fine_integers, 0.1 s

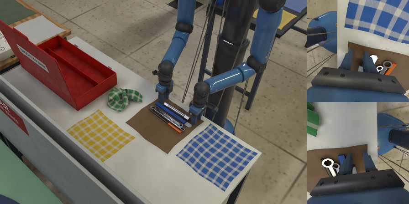R 342 -109 14, 0 0 -100, -100 -1 0, 34. L 341 117 15, 0 0 -100, 100 1 0, 33. Base. Camera 1336 678 1305, -52 -45 -72, -68 74 3
34195,-10944,1446,22304,-22077,-15,3406,34123,11728,1466,-22141,-22273,-27,3266,0,0,0

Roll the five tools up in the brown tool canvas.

34204,-10944,1321,22309,-22072,-26,3106,34133,11728,1341,-22139,-22271,-24,3266,20,-4,1
